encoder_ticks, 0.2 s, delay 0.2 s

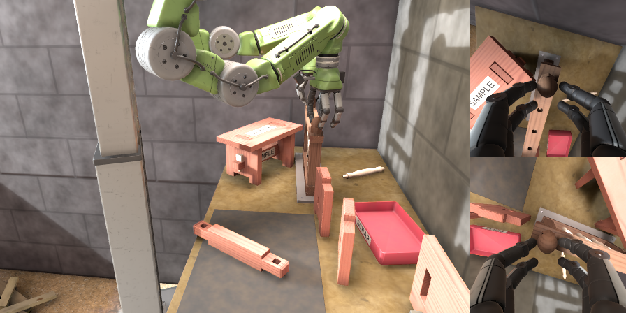R joints -14 -25 75 68 104 165 29, 439 -106 235, 0 0 -100, 0 100 0, 33, tips 18 -25 147, 18 25 146, -18 25 146, -18 -25 146. L joints -9 -10 86 31 129 136 -52, 522 126 234, 0 0 -100, 98 -18 0, 34, tips 18 25 147, 18 -25 147, -18 -25 147, -18 25 147. Torso joints 819. Base. Camera -31 -977 534, 22 90 -39, 97 -25 -2
1883,1766,2906,2820,3236,3927,2375,33,18,-25,147,18,25,146,-18,25,146,-18,-25,146,1944,1935,3025,2398,3520,3592,1458,34,18,25,147,18,-25,147,-18,-25,147,-18,25,147,819,0,0,2048

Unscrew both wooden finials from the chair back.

1905,1734,2925,2834,3227,3937,2941,33,18,-25,146,18,25,147,-18,24,146,-18,-24,146,1954,1890,3038,2444,3498,3621,825,35,18,25,147,18,-25,147,-18,-24,147,-18,25,147,817,0,0,2048
